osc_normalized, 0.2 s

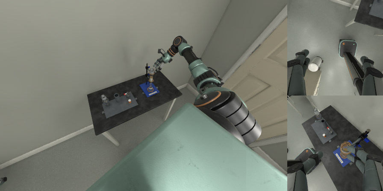R 541 -522 318, 34 49 -81, 71 -69 -12, 61, tips 0 -39 145, 12 39 147, -12 39 147. L 314 325 484, 0 0 -100, 0 -100 0, 126, tips 0 75 145, 12 -74 147, -12 -74 147. Base. Camera 111 -48 799, 47 -38 -80, -63 -78 0

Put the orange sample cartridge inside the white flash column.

[-0.057, 0.253, -0.048, -0.043, 0.158, -0.074, 0.03, 0.000, 0.000, 0.000, 0.000, 0.000, 0.000, 0.000, 0.000, 0.000, 0.000, 0.000, 0.000, 0.000, 0.000, 0.000, -1.00, 0.000, 0.000, 0.000, 0.000, 0.000, 0.000, 0.000, 0.000, 0.000, 0.000, 0.000, 0.000]
